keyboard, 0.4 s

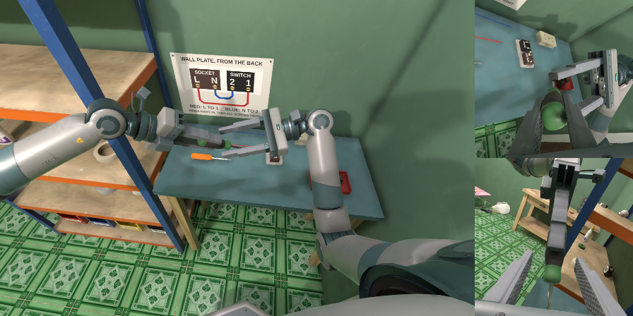R -34 440 435, -97 22 -7, -13 -30 95, 66. L -67 433 427, 78 56 29, 61 -78 -15, 29. Base. Head -17 49. Camera 723, 0 76 65, 100 0 0

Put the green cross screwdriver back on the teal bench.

R> a1 L> x10
